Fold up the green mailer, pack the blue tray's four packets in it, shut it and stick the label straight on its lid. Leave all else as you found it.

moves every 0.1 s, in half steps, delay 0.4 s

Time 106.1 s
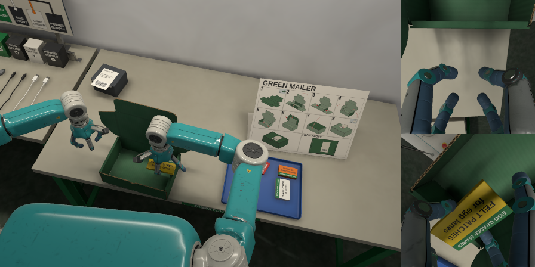C556 R476758393500600499524501597048t500470623i577500622m500532622r417500619e546702365 L410756411500600500549500413043t500528623i528500623m500471624r472500623e350701371

R489576502501502501500
R501564499
R501548499
R500526497
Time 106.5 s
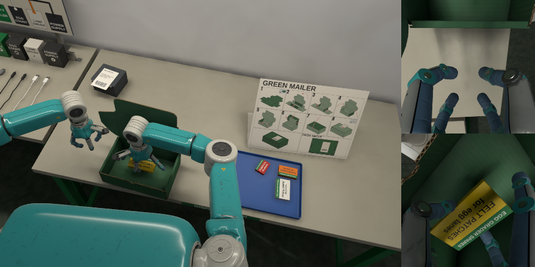C556 R459772399500600499528500596048t500470623i577500622m500532622r417500619e523709367 L410756411500600500549500413043t500528623i528500623m500471624r472500623e350701371

hold
hold
hold
Rt500507498m500490498r499500499
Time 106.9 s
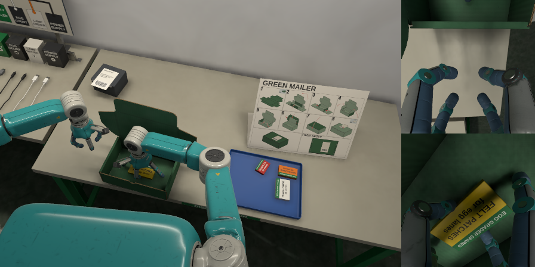C556 R459783399500600500528500596048t500470623i577500622m500532622r417500619e522714365 L410756411500600500549500413043t500528623i528500623m500471624r472500623e350701371

Rt500501500m500499500r499500500
Rt500498500m500501500
Rt500497500m500503500r499500499
R501500499t500496500m500504500
Rt500492500i506500497m500507500r496500497
Rt500490500i511500494m500509501r491500494
Rt500490500i514500491m500510501r489500492
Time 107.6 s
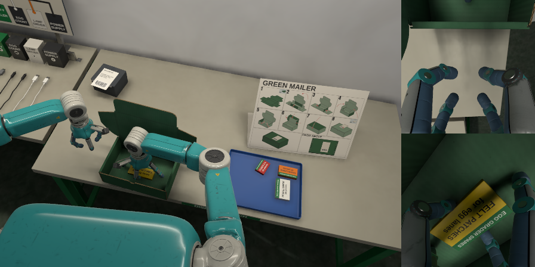C556 R459782399500600501528500596051t500469623i577500622m500533622r418500619e521714365 L410756411500600500549500413043t500528623i528500623m500471624r472500623e350701371

Ri511500492m500509501r491500493
Rt500499501i507500494m500509502
R501482499t500502501i505500496m500509502r497500497
R503450500r497500497
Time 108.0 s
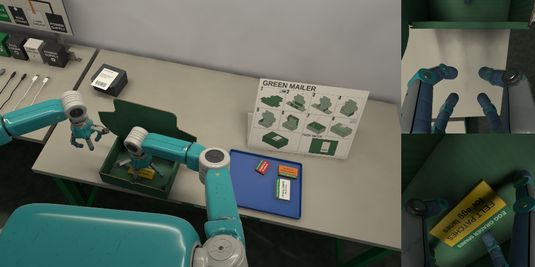C556 R459783399500600500528500596061t500462623i581500620m500537622r414500617e521714365 L410756411500600500549500413043t500528623i528500623m500471624r472500623e350701371

R510420496500504500500t500502500m500499500r498500498
R524406488500508500500m500495500r496500496
R547408480499516499500i503500497m500494499
R569420474499524499500i503500497
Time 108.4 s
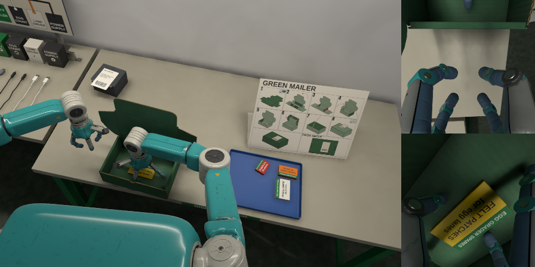C556 R459782399500600501528500596073t500457623i589500615m500544623r408500612e522714365 L410756411500600500549500413043t500528623i528500623m500471624r472500623e350701371

R583434469500528500500
R590446465500530500500
R595458464499532499500
R600466464499532499500e595492464
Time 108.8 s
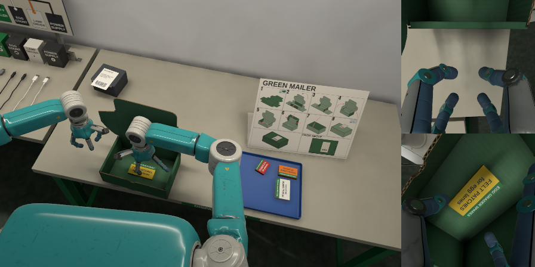C556 R464764397500600500535500594070t500459623i591500613m500543624r408500613e530704368 L410756411500600500549500413043t500528623i528500623m500471624r472500623e350701371

R604476465499532499500e601494452
R606486467500534500500
R606492470500534500500
R607498474499534499500
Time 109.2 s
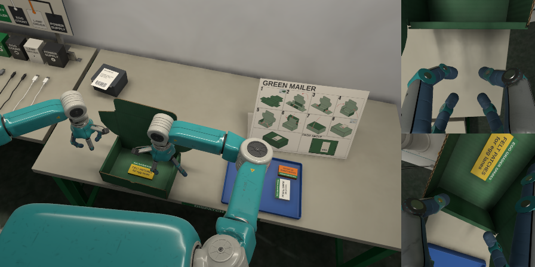C556 R483752389500600501555499584068t500459623i591500613m500541623r408500612e551698364 L410756411500600500549500413043t500528623i528500623m500471624r472500623e350701371

R608504478497534500500
R608508481499534501500
R608512484500534500500
R608516489501532499500
